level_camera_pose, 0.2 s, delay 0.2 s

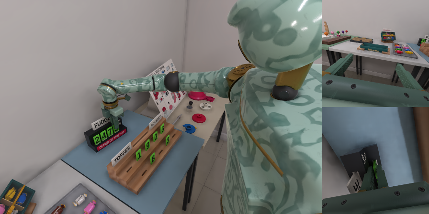R -227 575 687, 0 100 1, 76 0 -65, 11. L 9 564 -77, -93 7 37, 37 13 92, 110. Base. Camera 645, 0 56 83, 100 0 0
R443644422500600501576500435011 L502641231407507537537513592110 B500500500

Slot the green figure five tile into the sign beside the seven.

R443640422500600501576501435011
